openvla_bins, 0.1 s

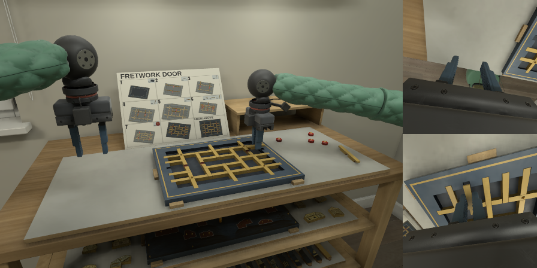R 189 36 847, 1 92 39, 28 37 -89, 11. L -259 36 588, 0 92 38, 96 -11 25, 45. Base. Camera 416, -1 -92 -39

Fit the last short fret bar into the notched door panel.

128 129 128 128 128 128 0 128 128 128 128 128 128 105 128 128 128
